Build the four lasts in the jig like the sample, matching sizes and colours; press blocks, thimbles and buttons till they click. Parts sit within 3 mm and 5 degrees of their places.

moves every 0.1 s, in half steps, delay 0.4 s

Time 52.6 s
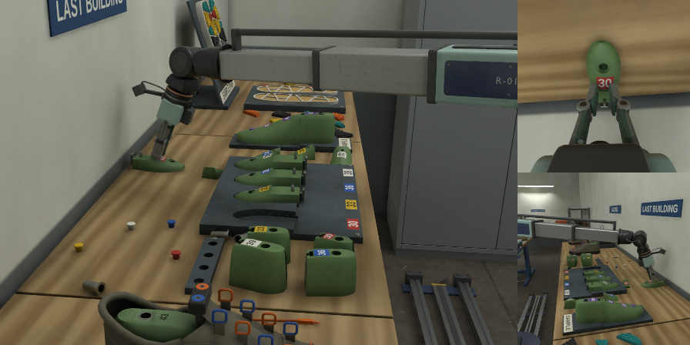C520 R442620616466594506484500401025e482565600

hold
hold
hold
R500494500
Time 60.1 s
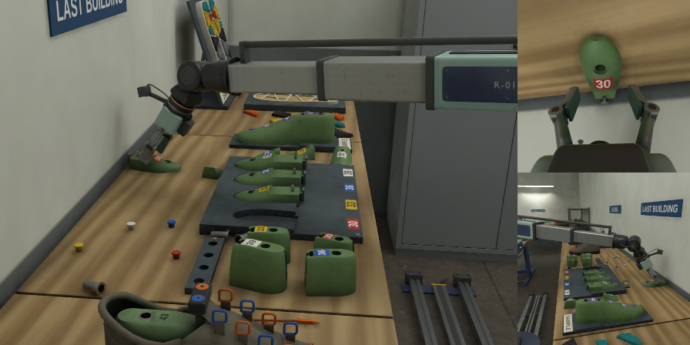C520 R437623615449585514473500404074e487572594

R497504500500500500490
R497504500500500500490
hold
hold
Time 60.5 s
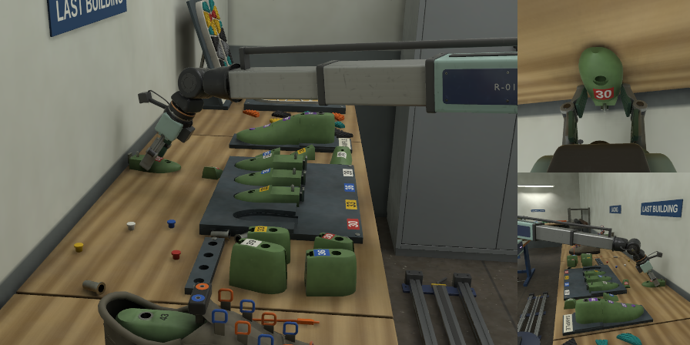C520 R437626615449585514473500404052e487574594

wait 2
R500496500
R501486496
R505464477
R512444459500494500500
R516448446500462500500
R516464443500424500500
R516482440500392500500
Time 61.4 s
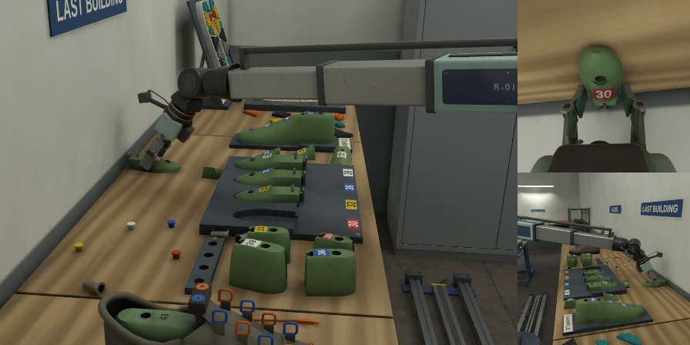C520 R437625615449585514473500404052e487574594

R518492436499372501500
R522498426499362501500
R526502416499356501500
R527506415499356501500
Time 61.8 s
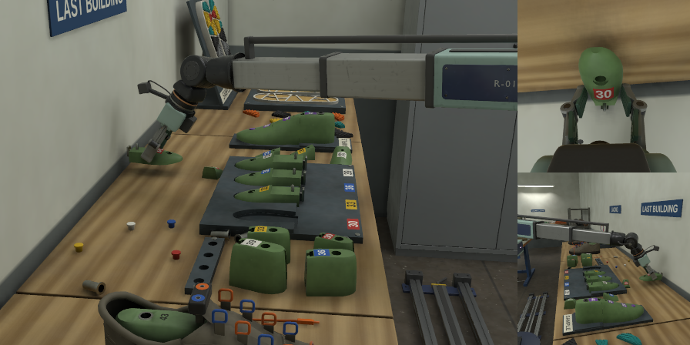C520 R439618608448585507488500401052e490567592

R529508419497356500500
R526510428497370500500
R523512436497388500500
R521522447497420500500
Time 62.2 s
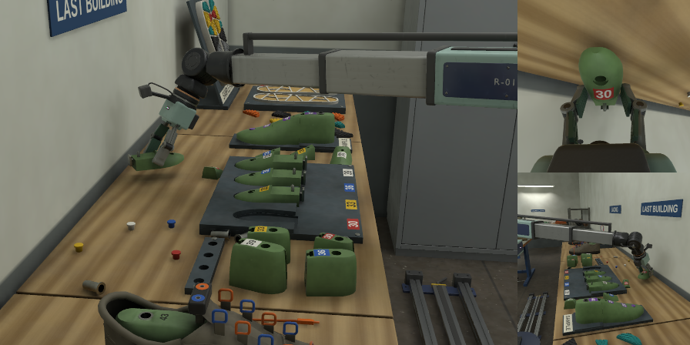C520 R442618597456585472554500416052e488567600

R516532457
R511536472
R505530486
R501518496
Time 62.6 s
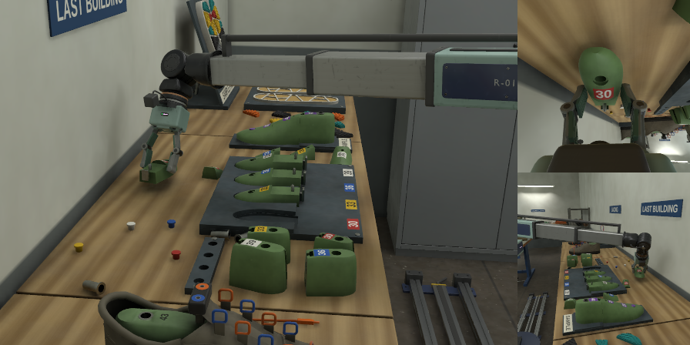C520 R446619585485585450596500472052e476569601

R500508500500500500515
hold
R500500497
hold
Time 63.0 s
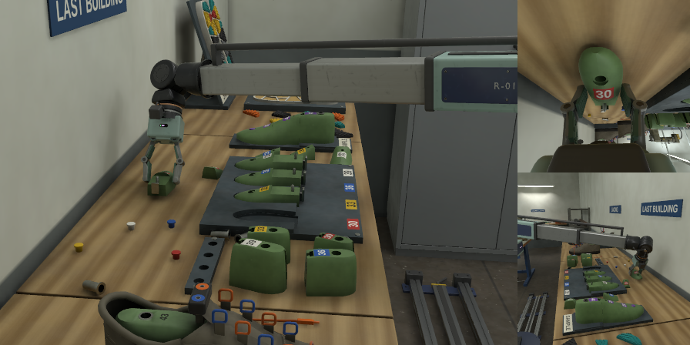C520 R448624580496585447600500492052e472573598

hold
hold
hold
hold
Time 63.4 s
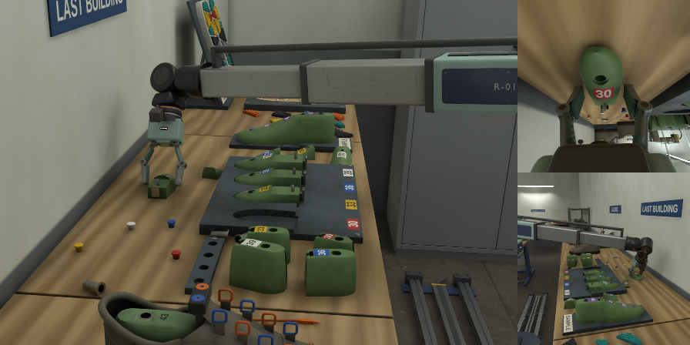C520 R448625580496585447600500492062e472574598

hold
R500500500506500500500
R500500497514500500500
R500498492535500498500
R500494486557500496500
R500492480573500493500
R500490480579500493500
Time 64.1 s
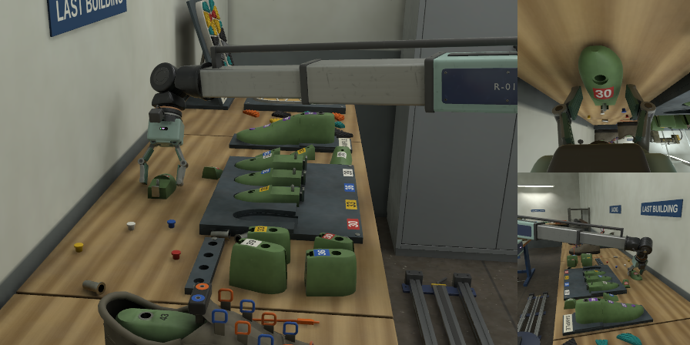C520 R448626580496585448600500492067e472574597

R498492484565500496500
R498492490544500498500
R499494496525500500500
R499498499511500500460
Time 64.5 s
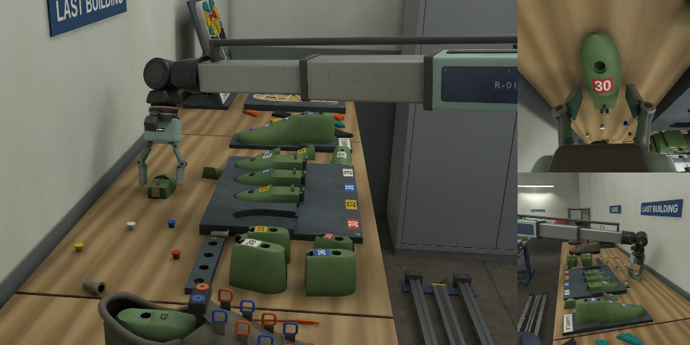C520 R448625577498597475600500492067e472569584

R500500497506500500460
R500500497500500500460
R500500497500500500460
R500502497500500500490
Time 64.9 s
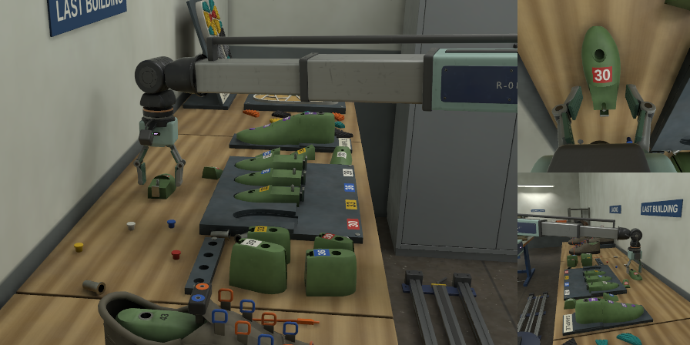C520 R448624576500600499600500492067e471565568

R500502497500500500490
R500502497500500500490
R500502500
R500502500
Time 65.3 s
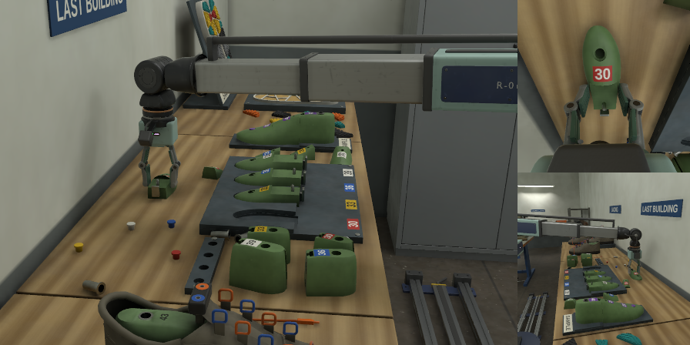C520 R448624575500600500600500492045e471565566

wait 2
R501494499
R507484496
R529464481
R556446465500492500500
R586444447500456500500
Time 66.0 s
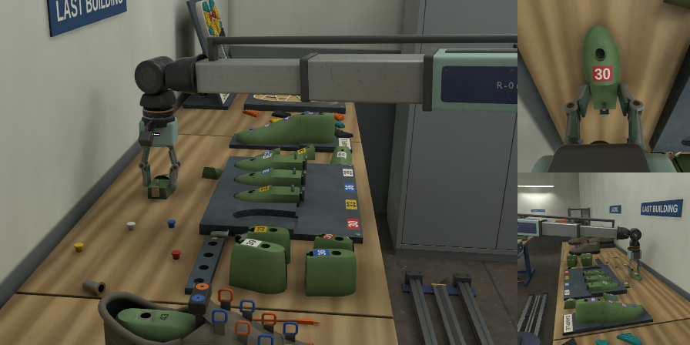C520 R448624575499600500600501492045e472565566

R604452434500416500500
R623464422500390500500
R637474413500384500500
R650478406500386500500
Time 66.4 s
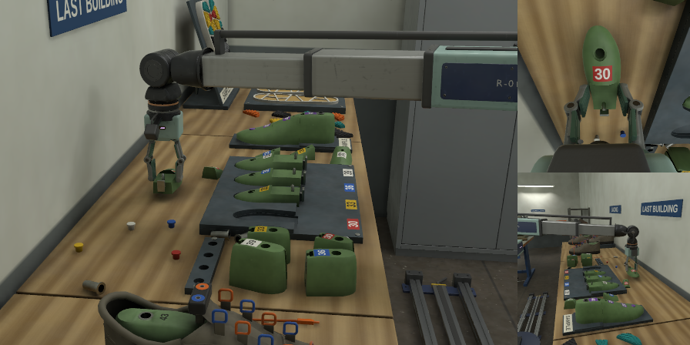C520 R453618572500600500600500494045e475561564

R653480403501386499500
R653482403501382499500
R647484409501380499500
R628490421499388499500
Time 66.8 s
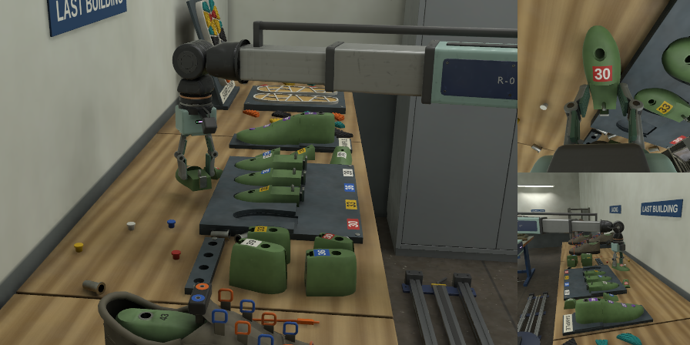C520 R472613560499600500588501547045e493555553

R607496434499406499500
R586512447499436499500
R572524455
R550530468
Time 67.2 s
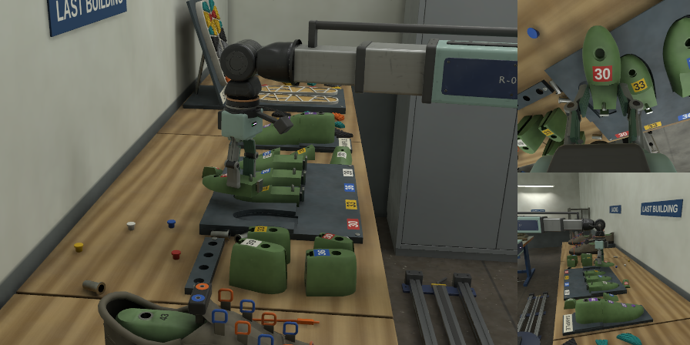C520 R495610545500600500543500590045e517553539

R528528483
R513520493
hold
hold
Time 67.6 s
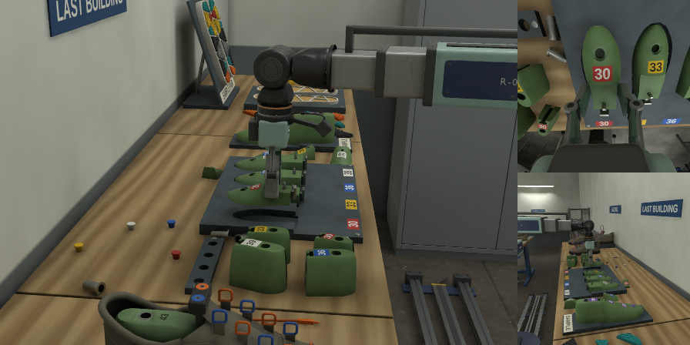C520 R509612536500600500510500599045e532554530

hold
hold
R499506501499500501500
R499514501
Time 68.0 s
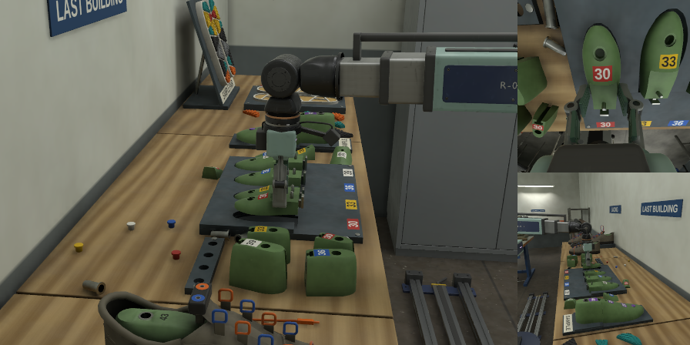C520 R512615534500600500509500600045e535557528

R499524501497498503500
R500528500
R500528500
R500524500
R500516500
R500510500500500500516
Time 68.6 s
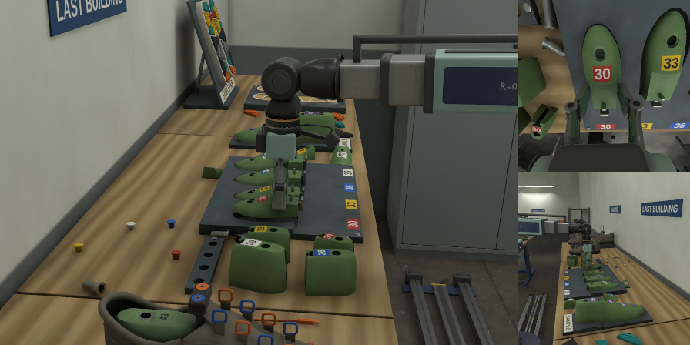C520 R511617535500600499509501600045e536558528

R500506500
hold
hold
hold
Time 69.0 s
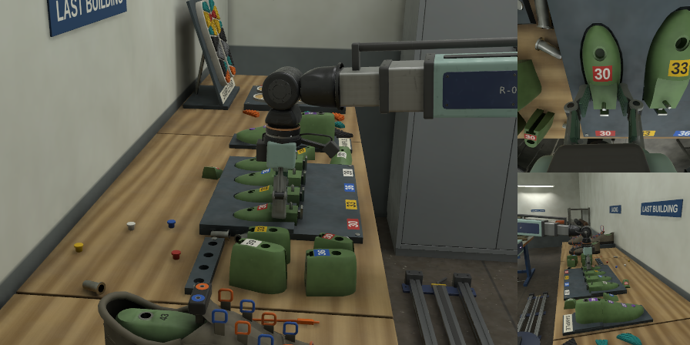C520 R511621535499600498508502600045e536562529

hold
hold
hold
R500494500
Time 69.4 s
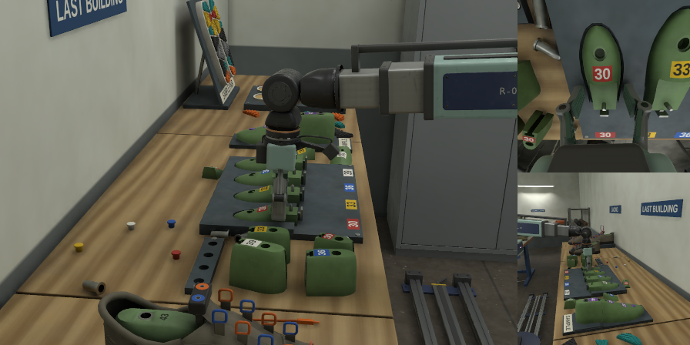C520 R511622535499600498508502600061e536562529

R493484499
R470464496
R438450495501500499473
R395452493
R361464491
R339480488501500499500
R329490487
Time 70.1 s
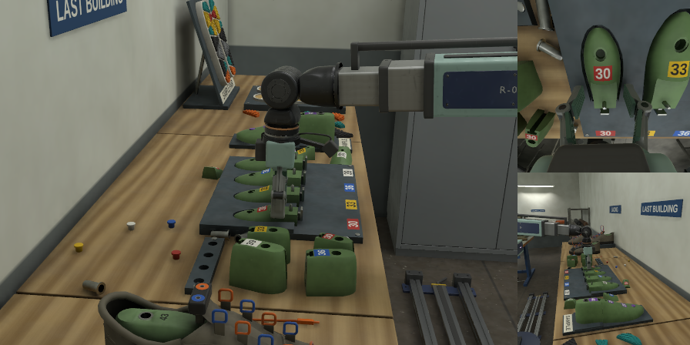C520 R510620534499600498508502600061e535561529

R336500488503500500500
R347506488503500500500
R373514490
R397520491
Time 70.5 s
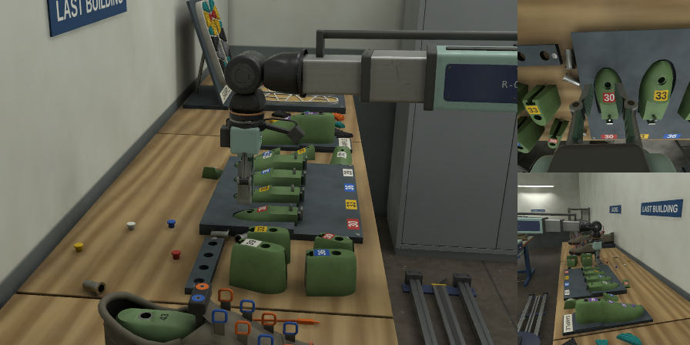C520 R492613533500600499508501600034e516556528

R431522494
R462522496500500500500
R484516499
hold
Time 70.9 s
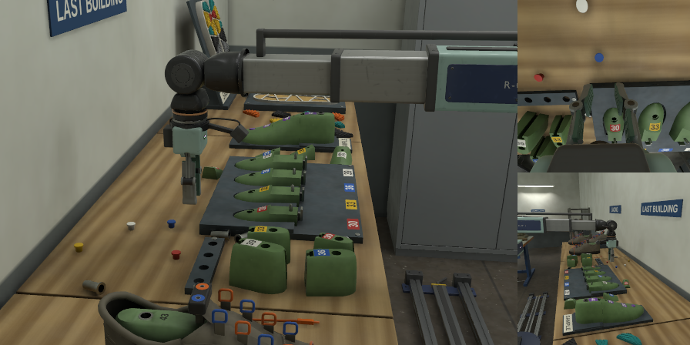C520 R467614532501600500508499600034e491556527

hold
hold
hold
R500506500
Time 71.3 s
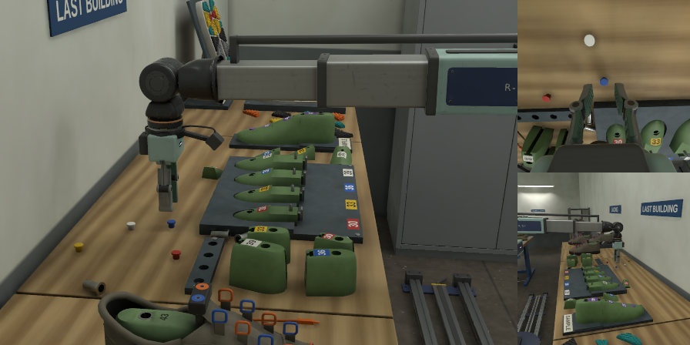C520 R459617531501600501508499600034e483559526

R499512501
R499530501499500501500
R499542501
R499544501
R499534501500500500466
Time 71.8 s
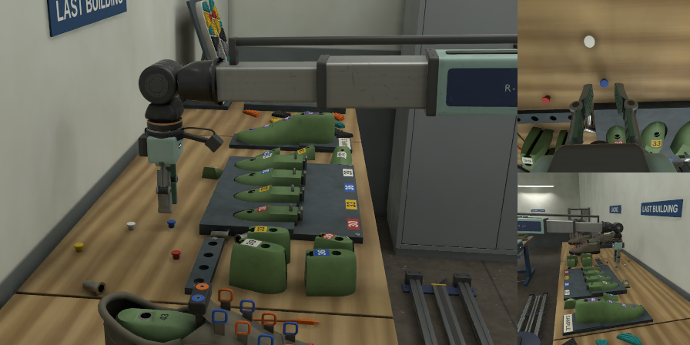C520 R458618531501600501508499600034e483559526

R501520501
hold
hold
hold
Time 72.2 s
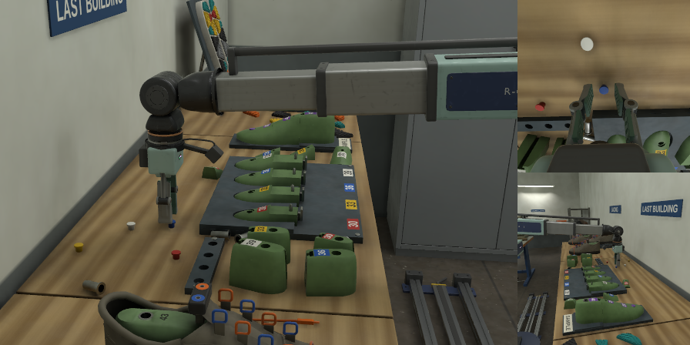C520 R458624531500600500508500600034e483564527

hold
hold
hold
R501494501
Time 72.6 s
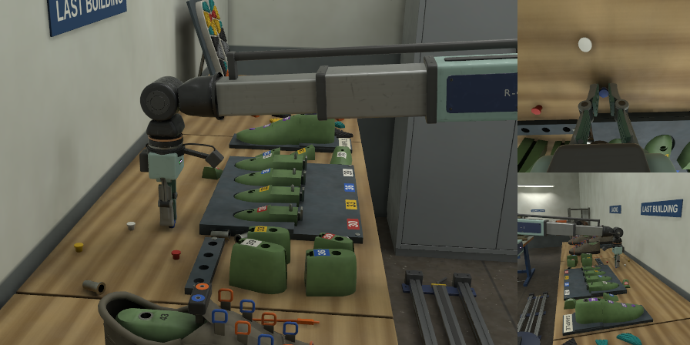C520 R458625531500600500508500600015e483566527

R506484506
R519466527
R537452553
R561448587
R578450612
R591458630500502500500
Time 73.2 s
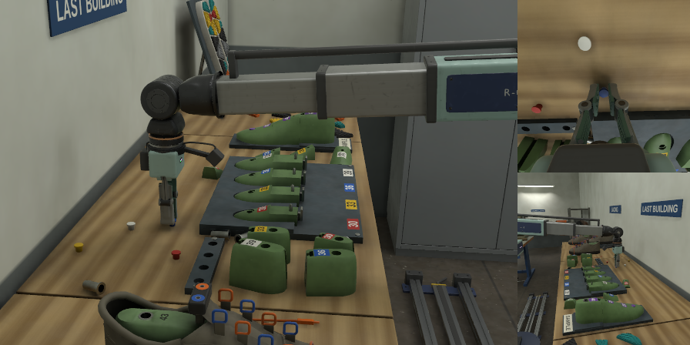C520 R459624532500600500508500600014e483566527

R595464637
R597468642
R595472640
R591478630
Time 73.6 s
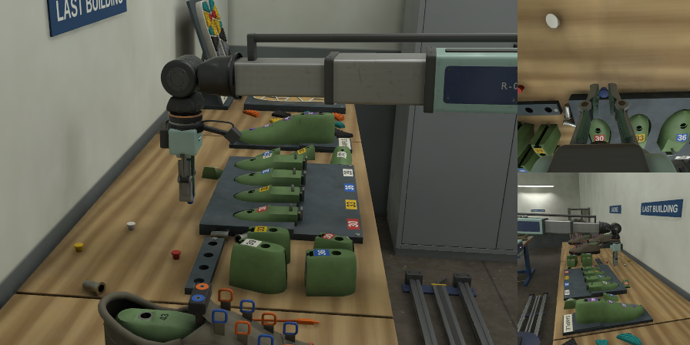C520 R468617545500600500508500600014e490559536

R584486618
R569498598
R555510578
R536520552
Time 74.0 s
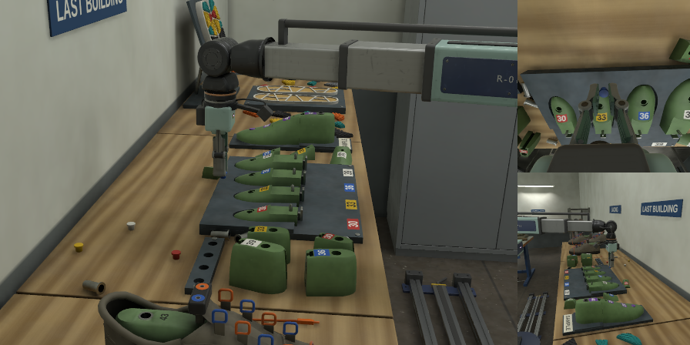C520 R483611567500600500509500600014e504554555

R519522529
R507516513
R503510506
R501504501
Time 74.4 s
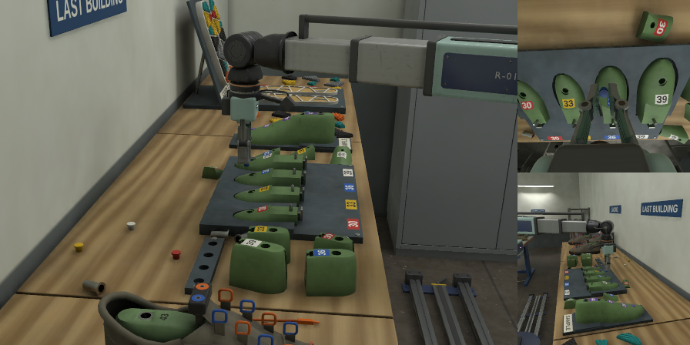C520 R494611582500600500509500600014e515553569

hold
hold
R501510499500502500500
R500520497
